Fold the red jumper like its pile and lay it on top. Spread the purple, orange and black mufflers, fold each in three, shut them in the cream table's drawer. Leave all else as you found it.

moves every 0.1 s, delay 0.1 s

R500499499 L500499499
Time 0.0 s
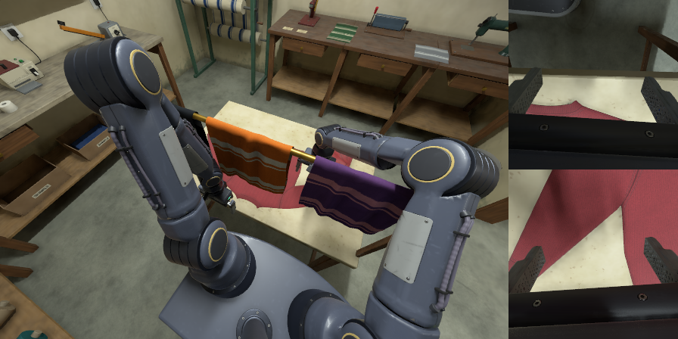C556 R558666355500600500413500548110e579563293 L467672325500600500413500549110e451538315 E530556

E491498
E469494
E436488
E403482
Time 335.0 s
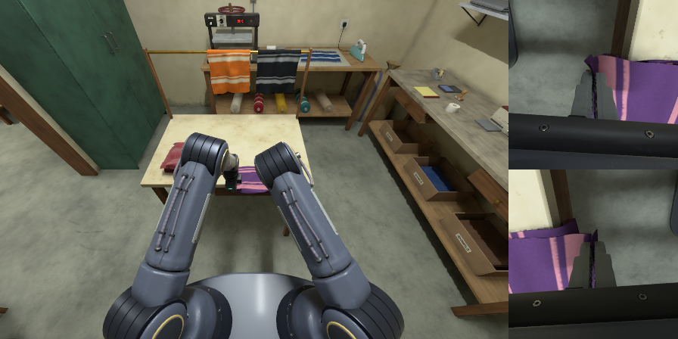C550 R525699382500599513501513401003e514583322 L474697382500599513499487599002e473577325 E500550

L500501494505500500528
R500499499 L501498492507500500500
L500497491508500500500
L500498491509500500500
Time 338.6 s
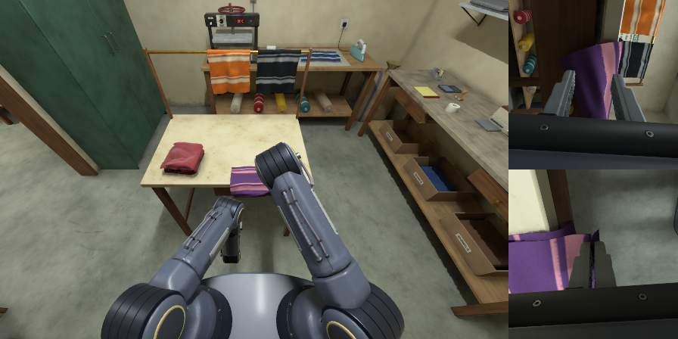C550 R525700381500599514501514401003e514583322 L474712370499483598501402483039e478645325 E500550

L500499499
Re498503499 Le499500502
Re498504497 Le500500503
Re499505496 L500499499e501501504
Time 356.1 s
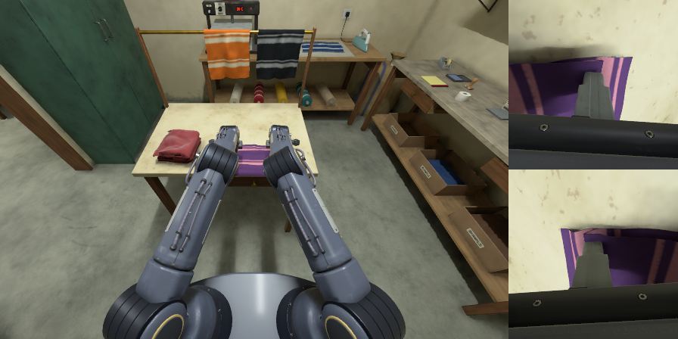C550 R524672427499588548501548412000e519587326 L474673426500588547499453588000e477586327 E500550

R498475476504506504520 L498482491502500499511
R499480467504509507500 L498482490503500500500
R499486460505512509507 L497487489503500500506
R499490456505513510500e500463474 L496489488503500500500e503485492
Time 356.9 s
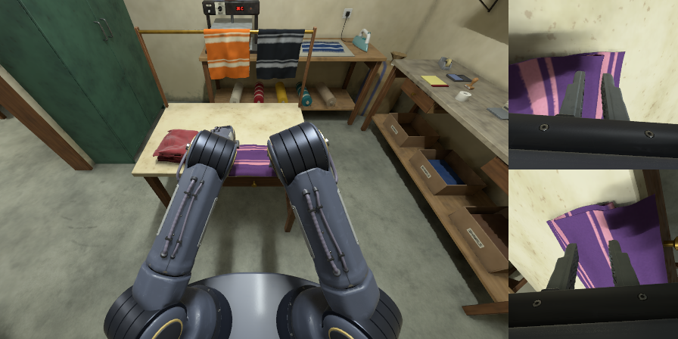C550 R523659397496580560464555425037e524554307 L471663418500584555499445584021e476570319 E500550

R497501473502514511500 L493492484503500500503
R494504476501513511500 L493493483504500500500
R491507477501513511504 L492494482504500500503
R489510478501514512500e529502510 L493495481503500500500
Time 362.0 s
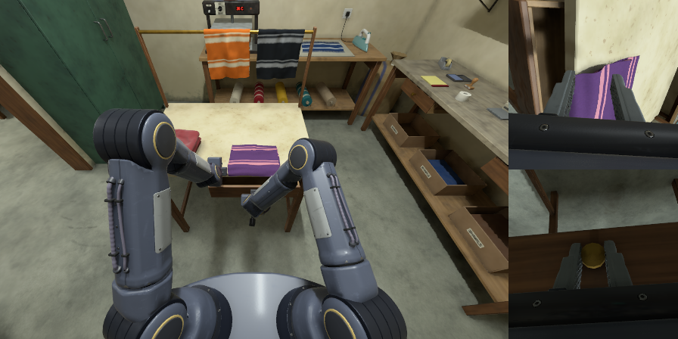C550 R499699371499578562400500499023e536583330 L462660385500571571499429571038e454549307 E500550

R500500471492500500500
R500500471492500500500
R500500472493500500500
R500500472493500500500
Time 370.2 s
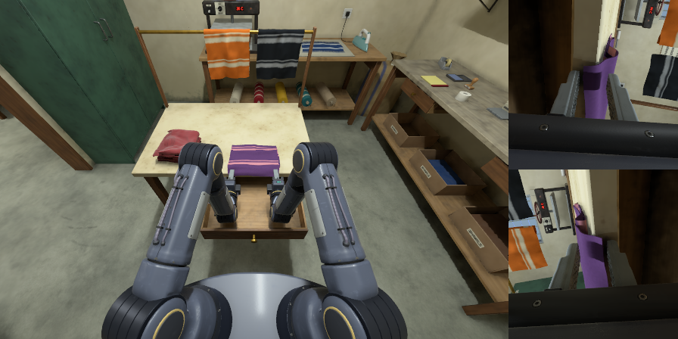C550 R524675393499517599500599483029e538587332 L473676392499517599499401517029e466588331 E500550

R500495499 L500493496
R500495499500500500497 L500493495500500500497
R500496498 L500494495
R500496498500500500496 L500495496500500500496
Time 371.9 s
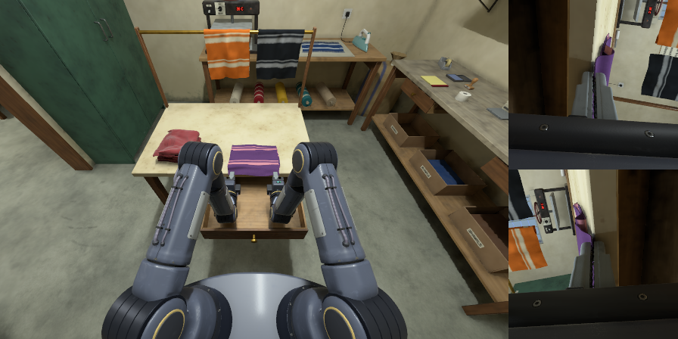C550 R524675392499517598500598483001e538588332 L473675392499517599499401517002e468587330 E500550

Le532501491
Le532503490
R500500499e490500498 Le524503492
Re474498494
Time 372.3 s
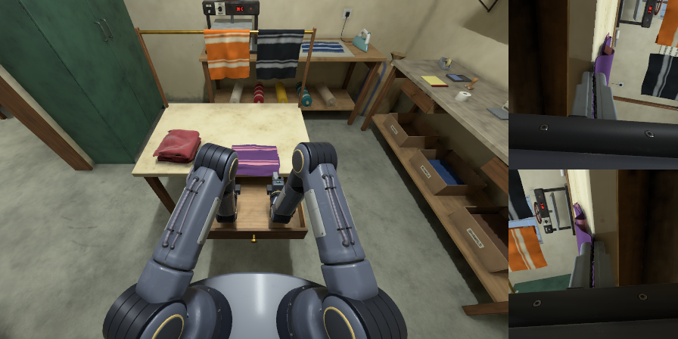C550 R524675392499517598500598483001e536588332 L473675392500517599499401517002e480588327 E500550

Re464498491
Re462499489
Re461502487
R500498500e466501487 L500499500
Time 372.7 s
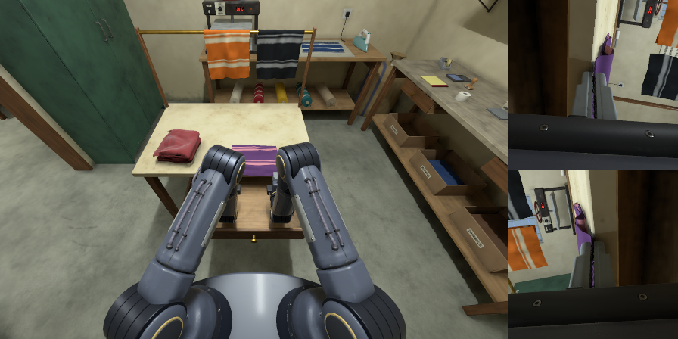C550 R524675392498517598500599483001e521587328 L473675392499517599499401517002e481588326 E500550

R500491502499500500500e481492489 L500492502498500500500e506491494
R500482506497501500500 L500483506497500500500
R501473510496501500500 L500471510497500500500
R500466514496500500500 L500464515497500500500
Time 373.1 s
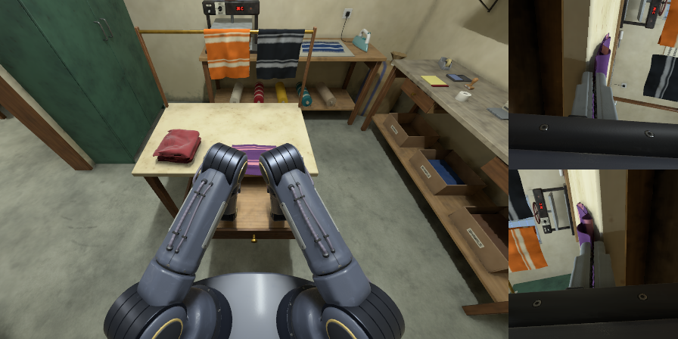C550 R524670394499520598500598480001e517580323 L473671393499521598499402521002e481580323 E500550

R500465517496499500500 L500465517496500500500
R501467518496500500500 L500467518496500500500
R500467521497500500500 L500467521497500500500
R499468522498500500500 L500468523498500500500
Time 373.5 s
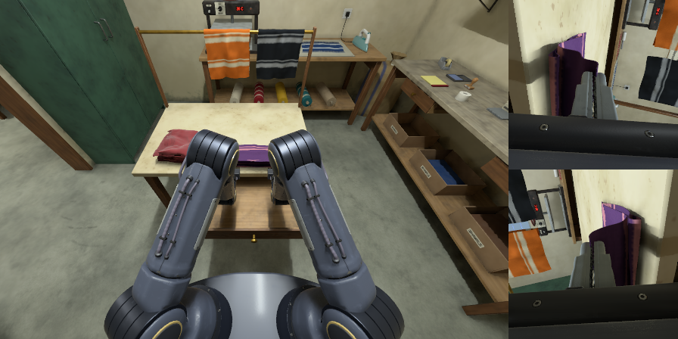C550 R524656402499526597500597474001e522566317 L473656401499526597499403526002e477566317 E500550

R500469523498500500500 L499468523498500500500
R501469521497500499500 L499469520497500500500
R500467516497500500500 L500467516497500500500
R500465511498500500500 L500465512498500500500
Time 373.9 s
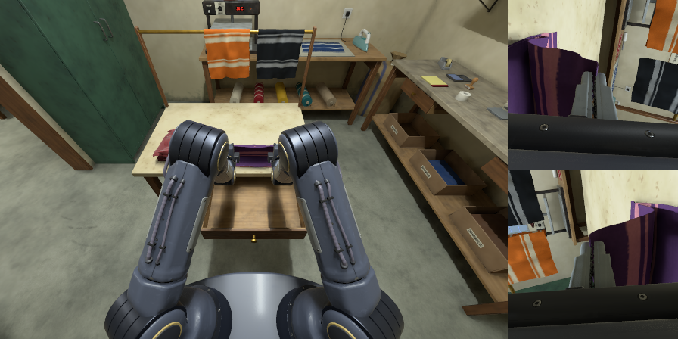C550 R524643411499530596501596470001e526558312 L473643411499529596499404529002e473558312 E500550

R500465508 L500464508
R500463506 L500463505
R500462504 L500462503
R500461502 L500462503
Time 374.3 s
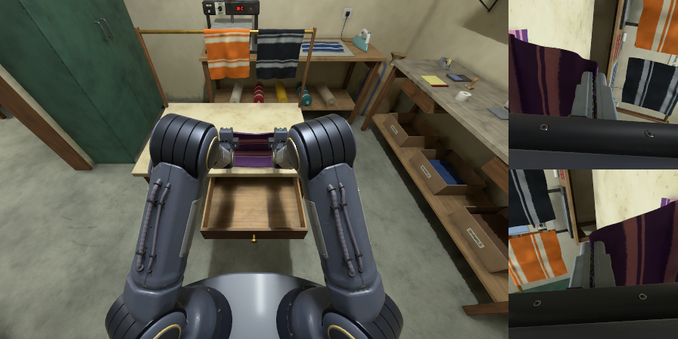C550 R524628415499531595500595469001e528551305 L473628414500531595499405531002e471551305 E500550

R501460502 L500460503
R500461502 L500461502
R500459502 L499459502
R500461502 L499460501
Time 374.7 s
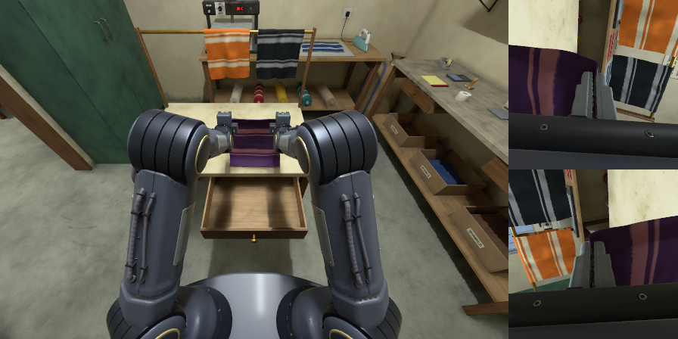C550 R524612416499531595500595469001e529544297 L473611416500531595499405531002e470544297 E500550

R500460502 L500460502
R500460502 L500460502
R500459502501500500500 L500460502501499500500
R500459502502500500500 L500459502502499500500
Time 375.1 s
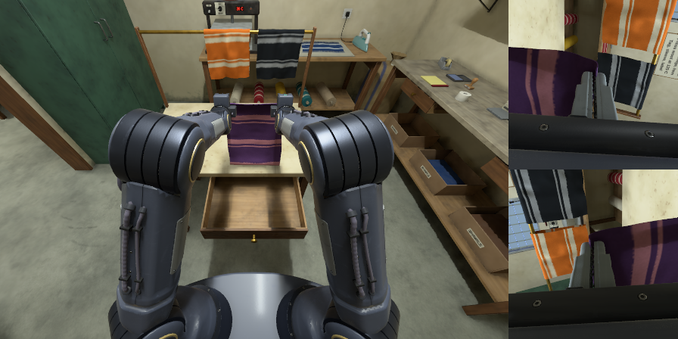C550 R524595418499531595500595469001e527541291 L473595417500531595499405531002e472541290 E500550

R500458502 L500458502
R500459502502500500500 L499459502502500500500
R500462501 L500463501
R500466497 L500466497
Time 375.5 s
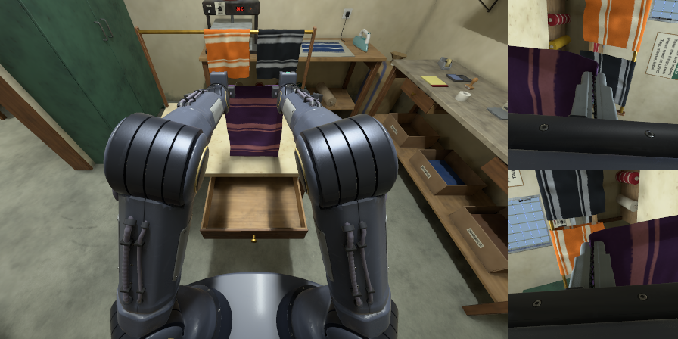C550 R524578419499528596500596472001e525540286 L472578418499528596499404528002e474539286 E500550

R500470485499500500500 L500469485499500500500
R500476473497500500500e492492475 L499475473497500500500
R500492466496500500500e493492472 L499492466496500500500e505491472
R500510465496500500500e497492473 L500510465496500500500e504493473
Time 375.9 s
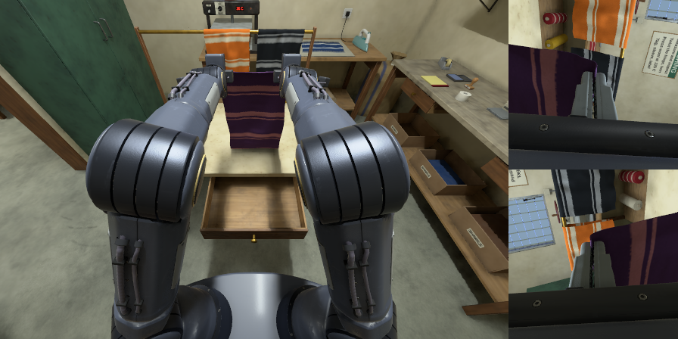C550 R524567412499531595500595469001e523537276 L472567411500531595499405531002e475536276 E500550

R501522469496501500500e501494477 L501523468496500500500e501495477
R500526472495501500500e501495482 L500526472496500501500e499496482
R500529474495500500500e501496485 L499529474495500501500e499496486
R499530475495500500500e502497488 L500530475495499500500e499497488
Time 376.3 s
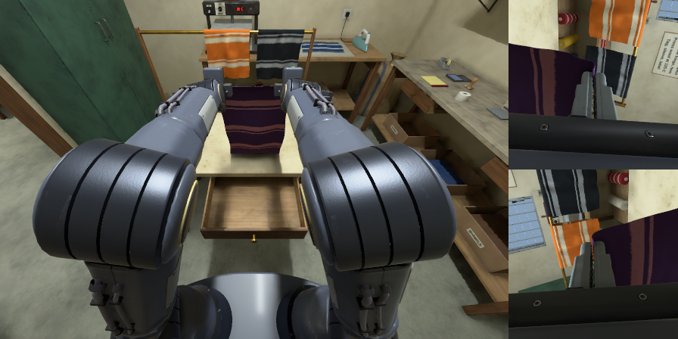C550 R524576399499537593500593463001e524534268 L473576398500536593500407536002e475533267 E500550

R500532476495500500500e502498490 L500532476494499500500e499498491
R500531478495500500500 L500530478495500500500e499499493
R500524483495500500500 L500524483496500500500
R500516489 L500517489497500500500
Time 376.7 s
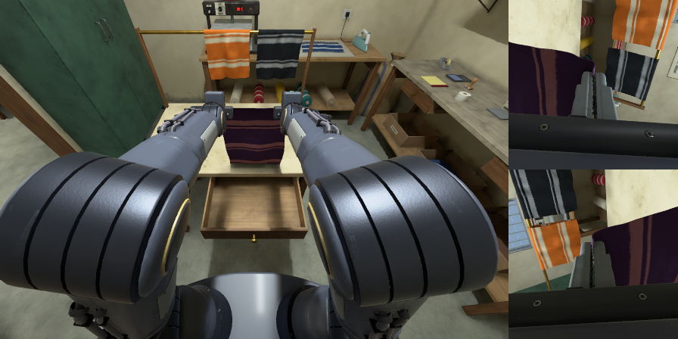C550 R524590390499543590500590457001e525533264 L473589389499543590499410543002e474533264 E500550

R500508494498500500500 L501509494
L500501498499500500500
L500499499
hold
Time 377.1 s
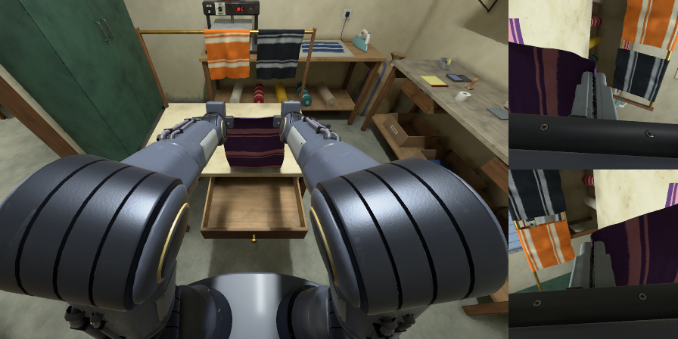C550 R524593388499545589500589455001e525533264 L473593387499545589499411545002e474533264 E500550

hold
hold
hold
hold
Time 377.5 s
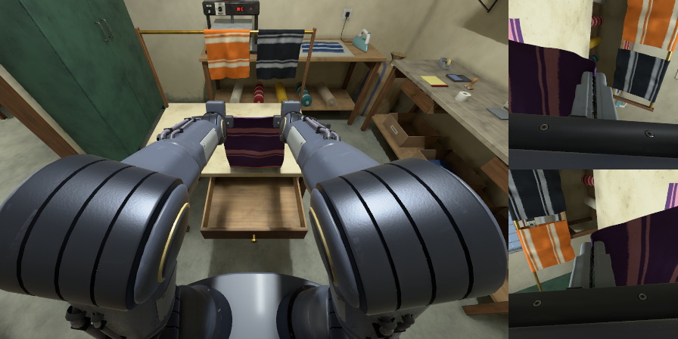C550 R524593388499545589500589455001e525533264 L473593387499545589499411545002e474533264 E500550

hold
hold
hold
hold
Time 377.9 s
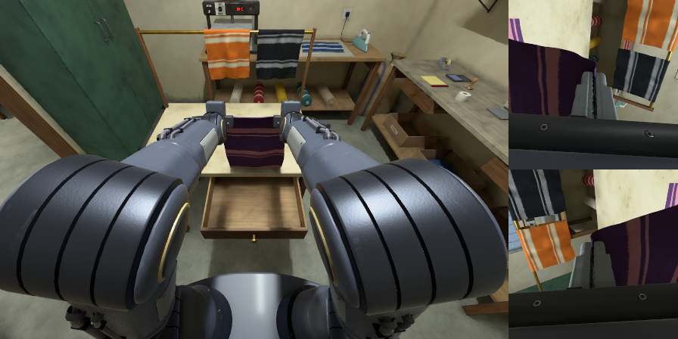C550 R524593388499545589500589455001e525533264 L473593387499545589499411545002e474533264 E500550

hold
hold
hold
hold
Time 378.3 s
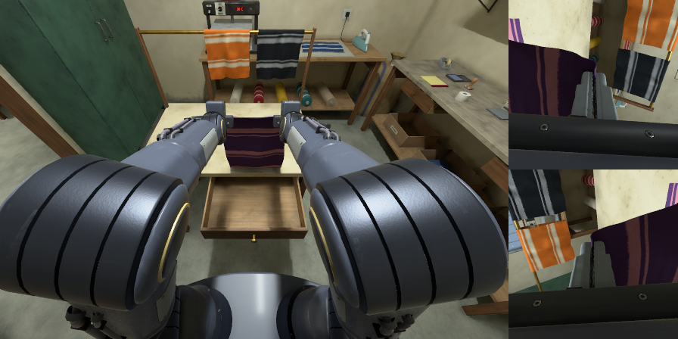C550 R524593388499545589500589455001e525533264 L473593387499545589499411545002e474533264 E500550

hold
hold
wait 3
R500494496 L500494496
R500489492 L500489492
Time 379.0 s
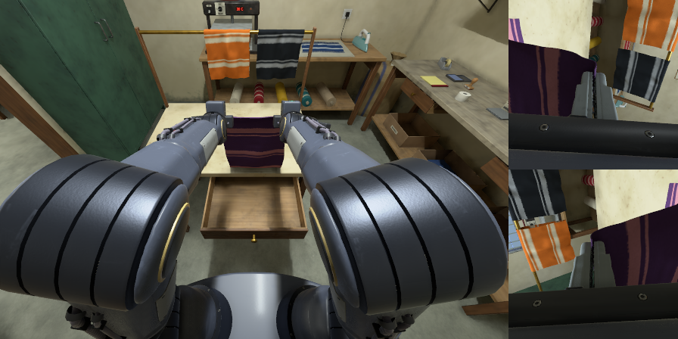C550 R524592388499545589500589455001e525533263 L473593387499545589499411545002e475532263 E500550

R500485487501500500500 L500485487501500500500
R500484484 L500483484
R500486481501500500500 L500486480501500500500
R500489479 L500489479
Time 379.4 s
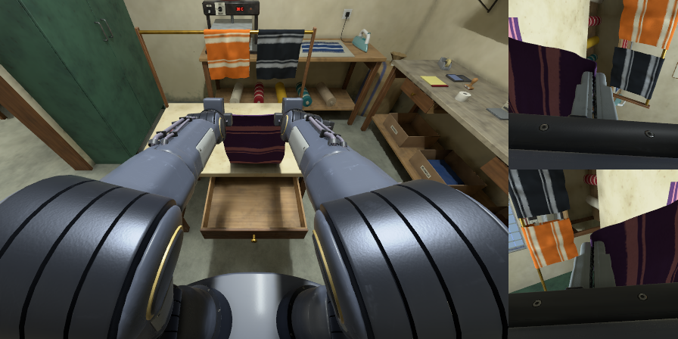C550 R524586382499544590500590456001e524533255 L473586382499544590499410544002e475532255 E500550

R500494484 L500495484
R500500492 L500500493
R501509506499500500500 L500508506499500500500
R501515516498500500500 L500514515498500500500
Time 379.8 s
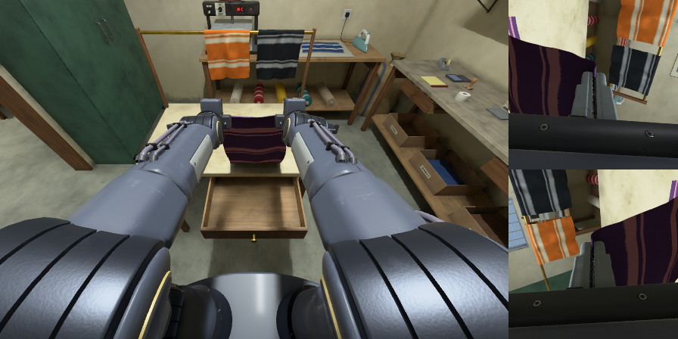C550 R524585378499544590500590456001e525533253 L473585377499544590499410544002e475532253 E500550

R500515519 L500515519498500500500
R499513517499500500500 L500513518
R500510512499500500500 L500510513499500500500
R500506508499500500500 L500506508
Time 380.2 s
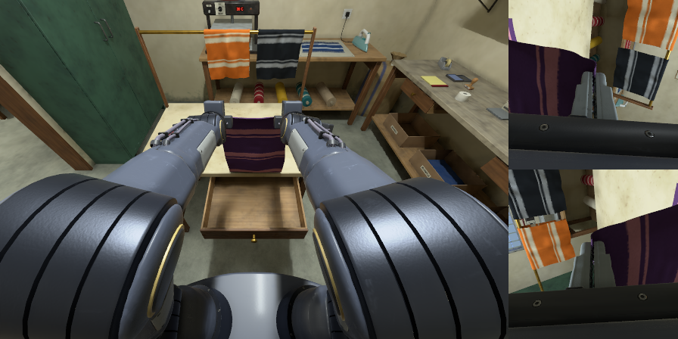C550 R524592385499546589500589454001e525533262 L473592385499546589499411546002e475532262 E500550

R500502503 L500502503
hold
hold
hold
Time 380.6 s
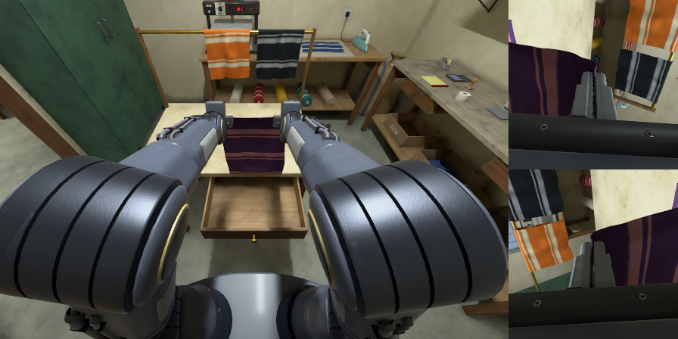C550 R524593387499547588500588453001e525533264 L473593387499546589499411546002e474533264 E500550

hold
hold
L501499498
hold
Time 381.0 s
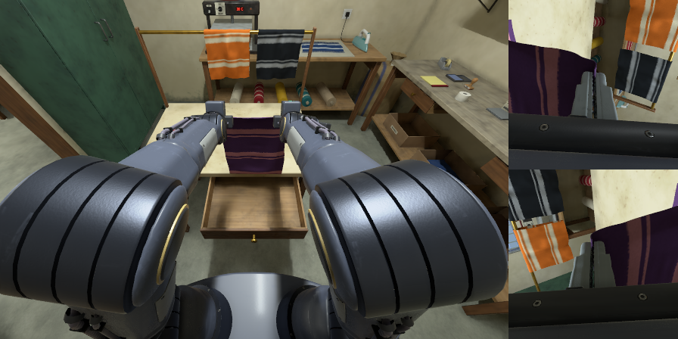C550 R524593387499547588500588453001e525533264 L473593387499546589499411546002e475533263 E500550

hold
hold
hold
hold
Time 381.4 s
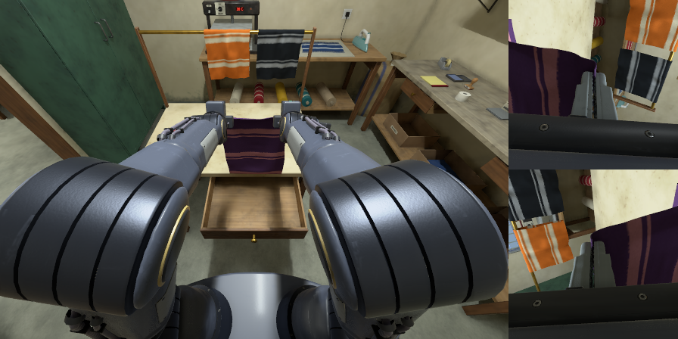C550 R524593387499547588500588453001e525533264 L473593387499546589499411546002e475533263 E500550

hold
L500499499
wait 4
R500500498 L500500498
R500502494499500500500 L500502494499500500500
R500506490498500500500 L500506490498500500500
R500512493497500500500 L500512493497500500500
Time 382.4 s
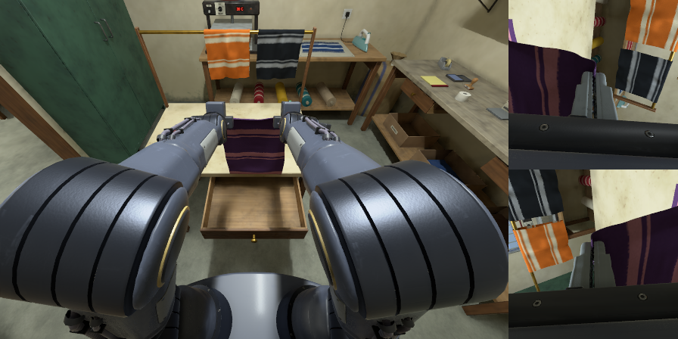C550 R524594386499548588500588452001e525533262 L473594385499547588499412547002e475532262 E500550

R500517501497500500500 L500517501496500500500
R500519510497500500500 L500519510496500500500
R500517515497500500500 L500516515497500500500
R500515516497500500500 L500514515498501500500
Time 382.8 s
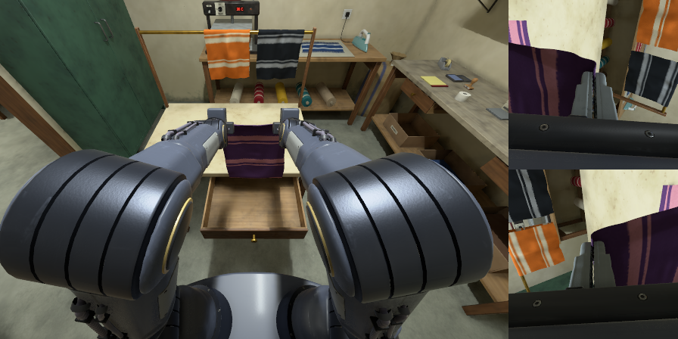C550 R524601388499551586500586449001e525534269 L473601387499552586499414552002e475534269 E500550

R500514515497500500500 L500515515498501500500
R500514515 L500515516498500500500
R500514515498500500500 L500514516498500500500
R501514516498500500500 L500514516498500500500
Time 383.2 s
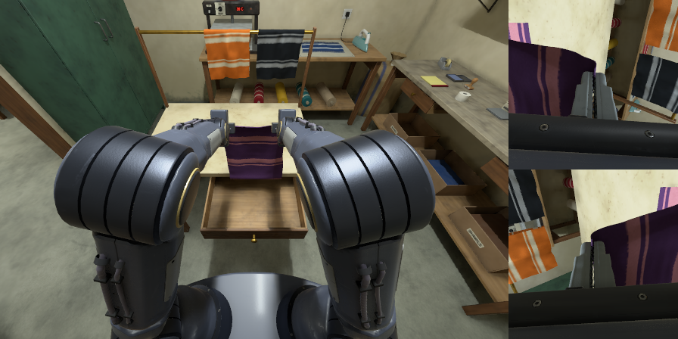C550 R524608395500554584500584446001e524537279 L473608395499554584499416554002e474536279 E500550

R500514516498500500500 L500514516498500500500
R500514516498500500500 L500513516498500500500
R500514515498499500500 L500513515497500500500
R500514516498499500500 L500514515
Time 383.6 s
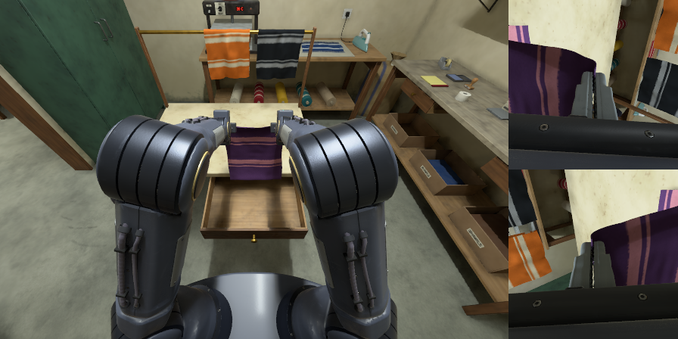C550 R524614402500557582501582443001e524541288 L473614402499557582499418557002e474540287 E500550

R500514516498500500500 L501515515498500500500
R500514516497500500500 L500515516498500500500e503513521
R500514515 L500514516497500500500e503513521
R500515516498500500500 L500514516e502514520
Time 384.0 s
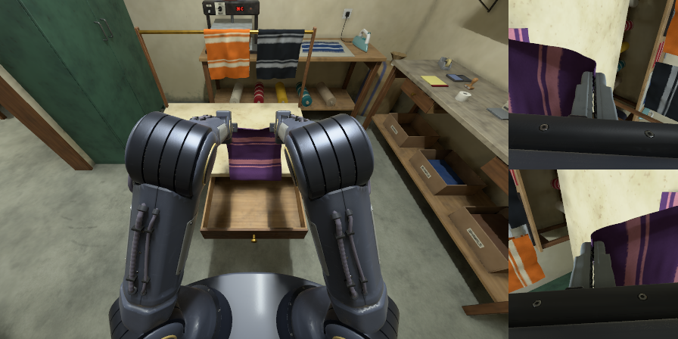C550 R524621410499560580501580440001e524545296 L473621409499560580499420560002e475545296 E500550

R500515516498500500500 L500515516498500500500e501515520
R500515515497500500500 L500515515498500499500e501515519
R501514515 L501515515497500499500
R500515514498500501500 L500515514497500500500
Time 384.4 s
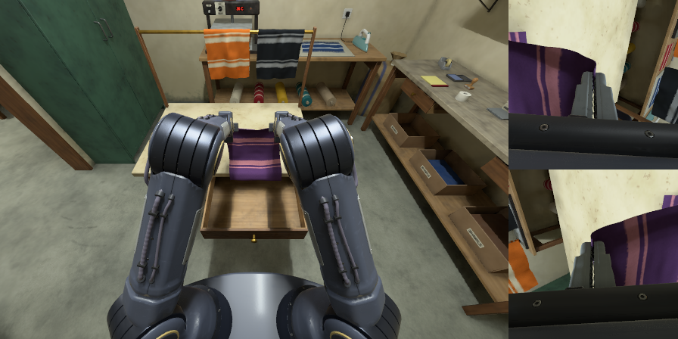C550 R524628417499563578501578437001e523552304 L473627416500563578498422563002e476551304 E500550

R499516513498500501500 L500515513
R500512510498500500500 L500512510499500500500
R500508506 L500509506499500500500
R500503502 L500503502
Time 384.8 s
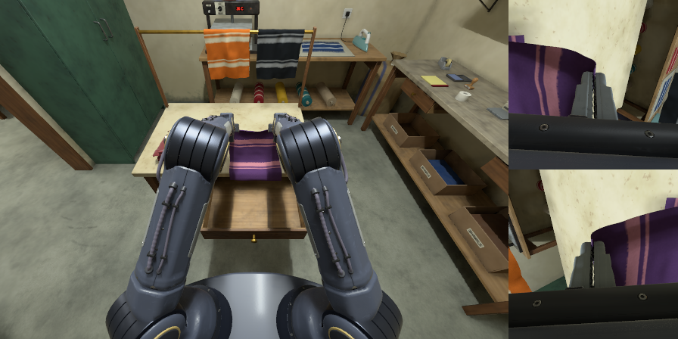C550 R524634422499565576500576435001e523557309 L473633422499565576499424565002e476556309 E500550

hold
hold
L500499499
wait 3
R500498504 L500498504
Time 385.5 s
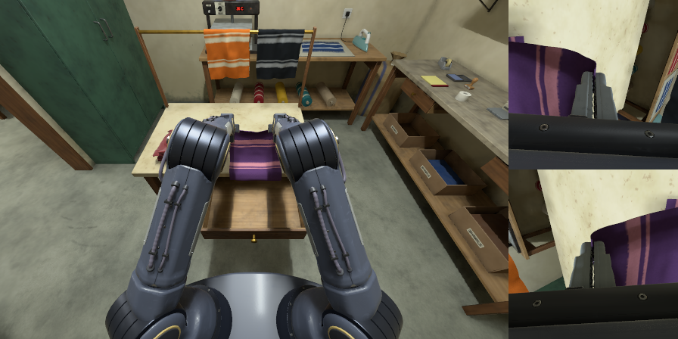C550 R524634423499565576500576435001e523557310 L473634422499565576499424565002e476557309 E500550

R500496510e495510507 L500496510
R500496517 L500495516
R499495520 L500495520
R500496522 L500496523
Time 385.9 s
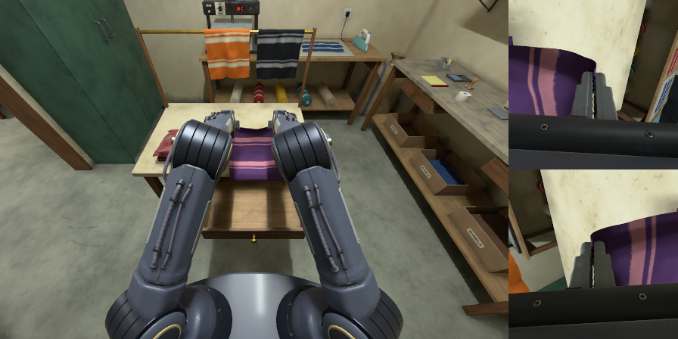C550 R524633429499565576501576435001e521562313 L473633429499565576499424565002e477561313 E500550

R501496524500500500500 L500496524
R501497523 L499497523
R500498519 L500498520
R500500506 L501499506
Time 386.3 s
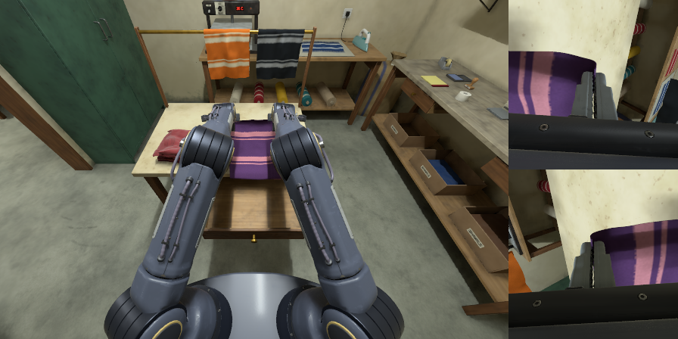C550 R524632439499566575501575434001e522570319 L473632439499565576499424565002e476569319 E500550

R500500491 L500500490
R500500478 L500500477
R500502473 L500503473
R500505473500500500500 L500505474
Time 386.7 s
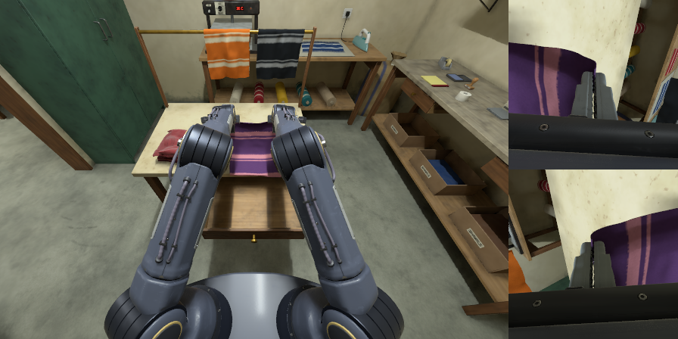C550 R524633433499565576501576435001e522564315 L473633432500565576499424565002e476563315 E500550

R499507475501500500500 L500507475501500500500
R500509478 L500509478
R500511480502500500500 L500511480502500500500
R501514483503500500500 L500514483503500500500
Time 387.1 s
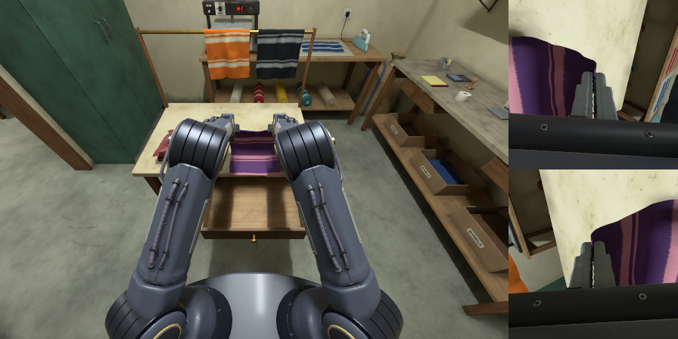C550 R524636424499564577501577436001e523559312 L473636424500564577499423564002e476559311 E500550

R500516484504500500500 L500515484504500500500
R500516484505500500500 L499516484505500500500
R500515484506500500500 L500515484506500500500
R500514483506500500500e516499505 L500514483506500500500e486500505
